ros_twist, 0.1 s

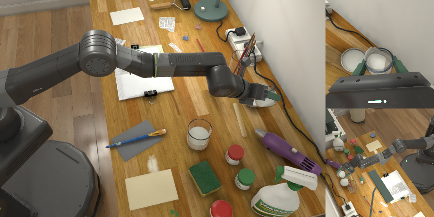R 614 -777 96, 58 -62 -54, -22 -75 62, 71. Camera -77 -783 871, 48 30 -82, 53 -85 0

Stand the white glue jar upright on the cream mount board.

twist: {linear: {x: -0.007, y: 0.004, z: 0.021}, angular: {x: 0.08, y: -0.10, z: -0.09}}
gripper: {position: 0.061}
